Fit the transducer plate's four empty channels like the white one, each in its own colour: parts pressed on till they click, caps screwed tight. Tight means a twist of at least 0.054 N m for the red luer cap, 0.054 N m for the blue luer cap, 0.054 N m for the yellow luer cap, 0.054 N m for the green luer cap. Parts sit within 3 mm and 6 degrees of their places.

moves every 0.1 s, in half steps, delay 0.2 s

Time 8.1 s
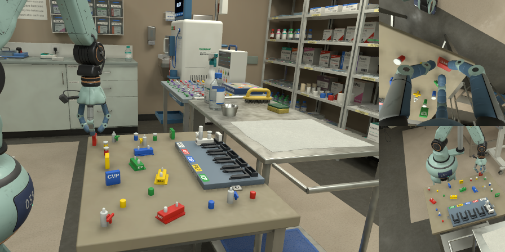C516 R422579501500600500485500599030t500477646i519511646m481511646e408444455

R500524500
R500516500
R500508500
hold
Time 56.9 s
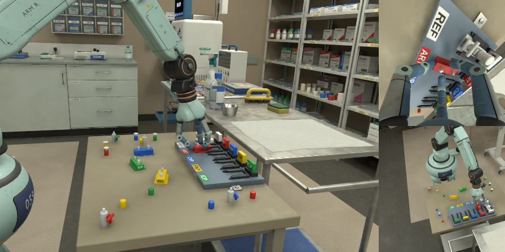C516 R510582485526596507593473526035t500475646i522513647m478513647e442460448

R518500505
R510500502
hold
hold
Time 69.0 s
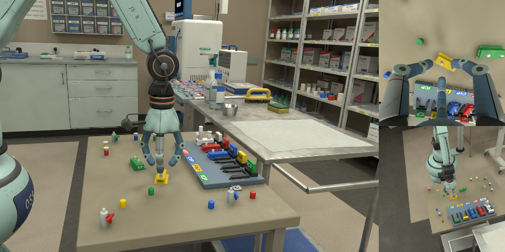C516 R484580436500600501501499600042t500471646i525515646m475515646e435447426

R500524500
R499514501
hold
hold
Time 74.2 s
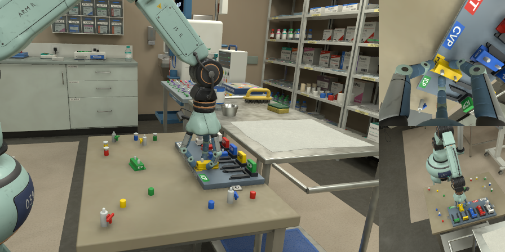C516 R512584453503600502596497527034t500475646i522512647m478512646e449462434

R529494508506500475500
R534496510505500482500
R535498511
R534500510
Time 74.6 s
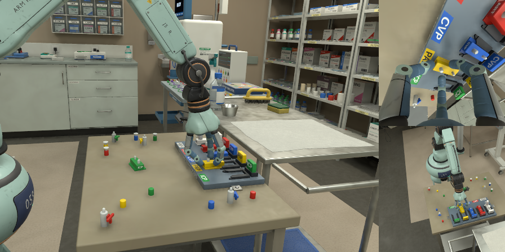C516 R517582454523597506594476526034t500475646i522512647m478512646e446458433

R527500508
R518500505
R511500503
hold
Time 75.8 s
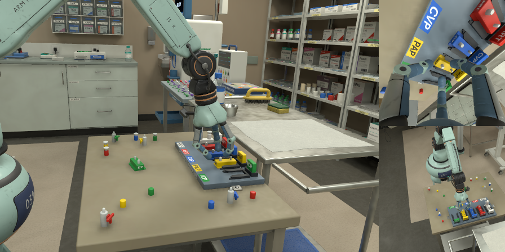C516 R520577456525597507587475541041t500471646i524514647m476514646e445458433

R411500499481424509500
R409500500484422509500
R409500500484420509500
R412500500487422510500
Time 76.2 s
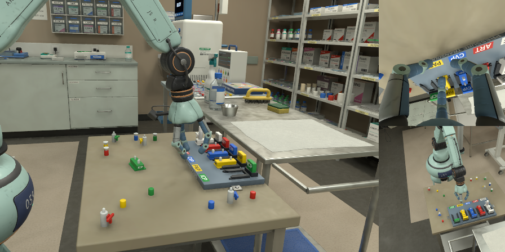C516 R501577456516599505551487585042t500471646i525514647m475514646e438451433

R411500499488422511500
R412500500491424511500
R417500499493426510500
R428502499495434510500
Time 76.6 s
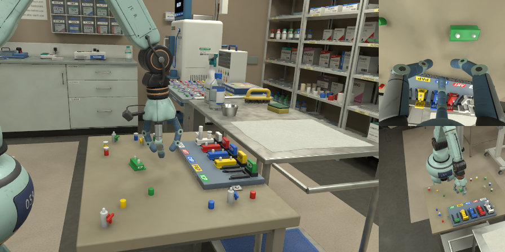C516 R481577456507600503496498600042t500471646i525514647m475514646e430445433

R449506498497454508500
R473512501497474506500
R487510501499488501500
hold
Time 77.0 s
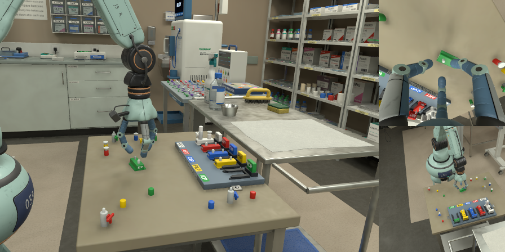C516 R467578456501600501456499590042t500471646i525514647m475514646e425443433

hold
hold
hold
R503518500
R503534500500500503500
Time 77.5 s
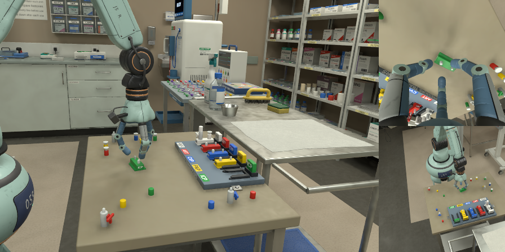C516 R466579456500600501453500588042t500471646i525514647m475514646e425443434

R503540500
R501534501
R500522500
R499512499
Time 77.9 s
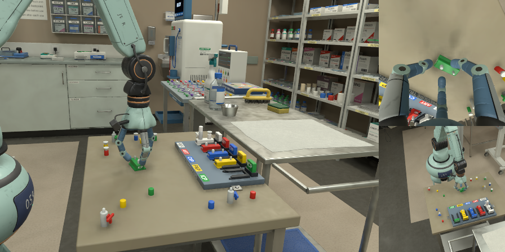C516 R467585456499600501453499588042t500471646i525514647m475514646e430446436

hold
R500502500
Rt500504500i495498500m504498500
hold
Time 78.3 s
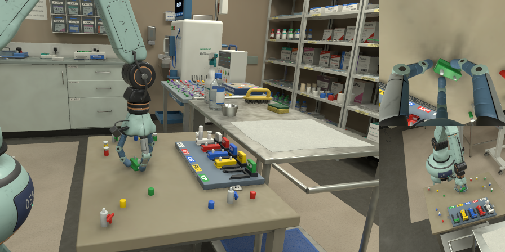C516 R466588456499600501453499588042t500471646i525514647m475514646e432448437

Rt500504500i495497500m504498500
Rt500504500i496497500m504498500
Rt500504500i496497500m504498500
Rt500504500i495497500m504497500
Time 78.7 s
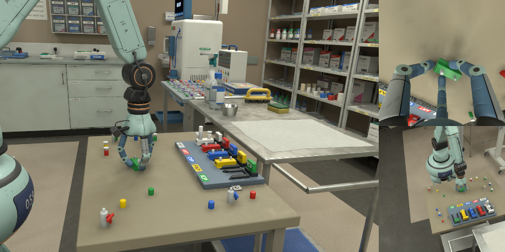C516 R467588456499600501453499588034t500475646i521512647m479513646e432448437

Rt500504500i495497500m504497500
Rt500501500i498499499m502499499
Rt500504498i494497496m506497497
Rt500507497i490494494m510495495
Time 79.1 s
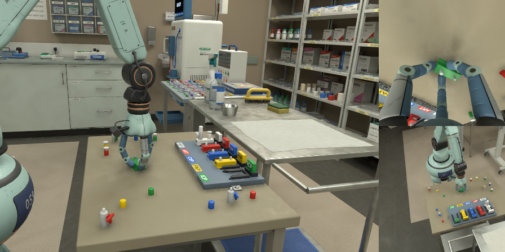C516 R467588456499600501453499588026t500479647i517510648m482510647e432448437

Rt500508496i489494494m511494494
Rm511494495
Rm510495495
hold
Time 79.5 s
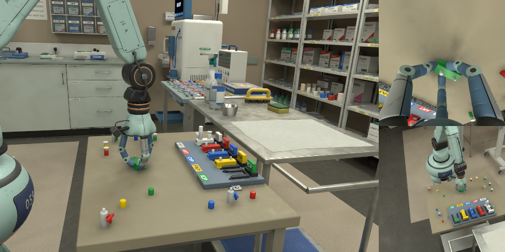C516 R467588456499600501453499588023t500480646i516509646m483510646e432448437

hold
R501480499500504500500
R509462497500512500500
R536460486500540500500
R564474475500572500500
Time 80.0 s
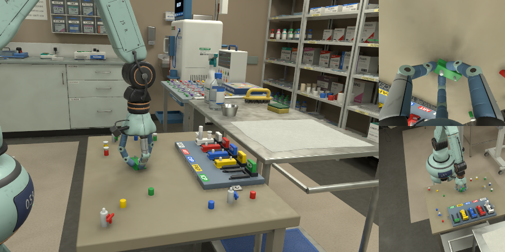C516 R467587456499600501454499589023t500480646i516509646m483510646e431447436

R586486469500590500500
R592496466500594500500
R592500466500594500500
R593500465499594499500
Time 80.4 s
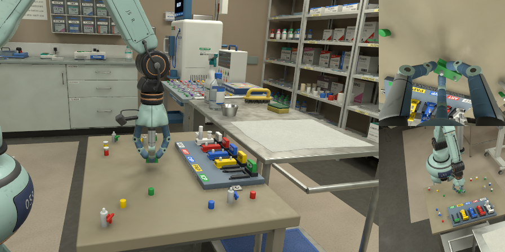C516 R479580452500600501498499600023t500480646i516509646m483510646e432447432

R593500465499596499500
R592502466500594500500
R586502469500588500500
R576502470499578499500
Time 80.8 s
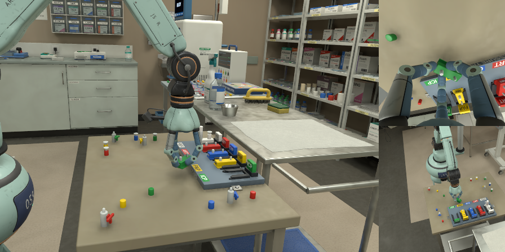C516 R499580444500600501564499577023t500480646i516509646m483510646e442453429

R550508480500554497500
R526516489500530497500
R510514496499512499500
hold
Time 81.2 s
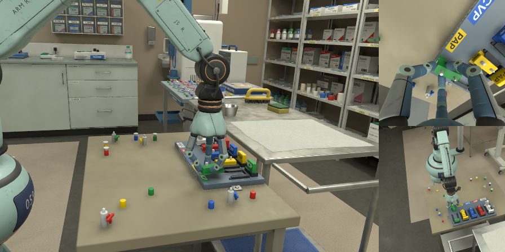C516 R514581438500600501595500532023t500480646i516509646m483510646e450461427

hold
R499500501501500499500
hold
hold
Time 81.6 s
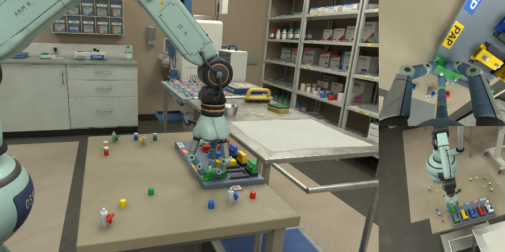C516 R516583437501600500596499526023t500480646i516509646m483510646e451462427

R500502500501502501500
R500504500503504503500
R500506500
Rt500505498i492496497m508496497
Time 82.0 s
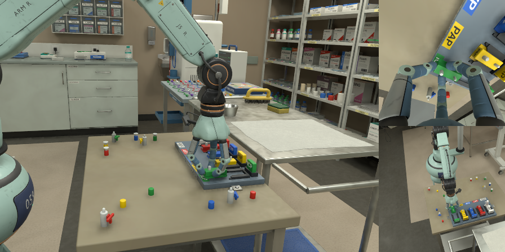C516 R516583437501600501597499526023t500480646i516509646m483510646e451462427

Rt500502499i497499499m503499499
Rt500499500i501501500m499501500
Rt500497500i503501500m497501500
Rt500497500i502501500m498501500
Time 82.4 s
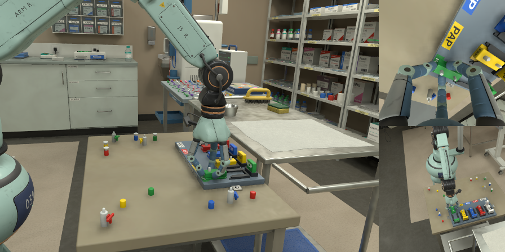C516 R516584437500600502597500524024t500480646i517509646m483510646e452463426

hold
Ri503502500m498501500
hold
R501500501500500497500t500499501m498501500
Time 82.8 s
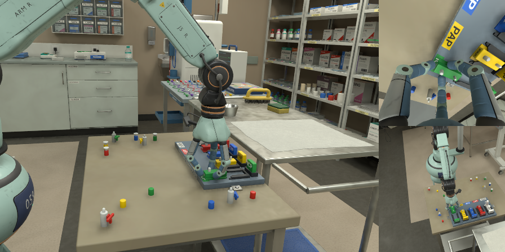C516 R516584437500600502597500524030t500476646i519510647m480511646e452463426

R504498502502498487500i501501500
R508496500504496477500
R514494503507498472500t500499500
R521492505509500469500
